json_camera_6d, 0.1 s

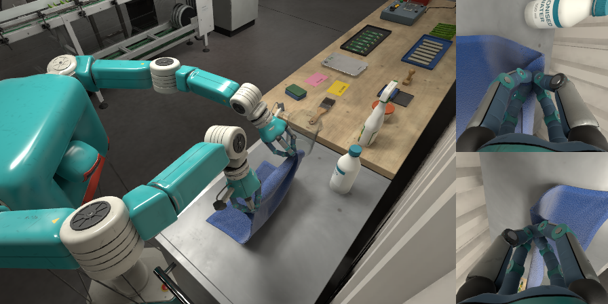R 62 142 713, 31 76 56, -17 -54 83, 1, tips 0 -3 124, 6 0 120, 0 12 123, -5 0 127. L 190 -3 852, 66 67 35, 75 -62 -23, 3, tips 0 7 124, 8 0 124, 0 -9 123, -8 0 125. Camera 1773, -3 -68 -73
{"right": {"position": [0.062, 0.142, 0.713], "rotation": [-0.934, 0.357, 0.035, -0.174, -0.536, 0.826], "gripper": 0.001, "thumb": [0.000, -0.003, 0.124], "index": [0.006, 0.000, 0.120], "middle": [0.000, 0.012, 0.123], "ring": [-0.005, 0.000, 0.127]}, "left": {"position": [0.190, -0.003, 0.852], "rotation": [-0.065, -0.412, 0.909, 0.749, -0.622, -0.228], "gripper": 0.003, "thumb": [0.000, 0.007, 0.124], "index": [0.008, 0.000, 0.124], "middle": [0.000, -0.009, 0.123], "ring": [-0.008, 0.000, 0.125]}}

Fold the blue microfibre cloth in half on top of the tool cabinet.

{"right": {"position": [0.064, 0.174, 0.746], "rotation": [-0.933, 0.359, 0.037, -0.173, -0.536, 0.827], "gripper": 0.000, "thumb": [0.000, 0.023, 0.103], "index": [-0.020, 0.000, 0.099], "middle": [0.000, -0.022, 0.096], "ring": [0.035, 0.000, 0.091]}, "left": {"position": [0.192, 0.029, 0.885], "rotation": [-0.070, -0.415, 0.907, 0.757, -0.614, -0.222], "gripper": 0.000, "thumb": [0.000, -0.019, 0.104], "index": [-0.026, 0.000, 0.094], "middle": [0.000, 0.025, 0.095], "ring": [0.028, 0.000, 0.092]}}
